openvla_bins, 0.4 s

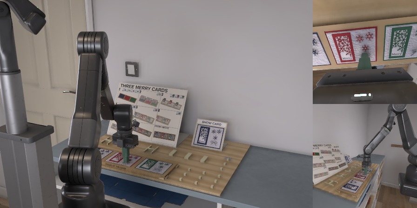R -137 252 1607, 2 95 30, 89 12 -44, 0. Base. Camera 756, -2 -95 -30

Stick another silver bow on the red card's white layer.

128 125 127 128 128 128 1 128 128 128
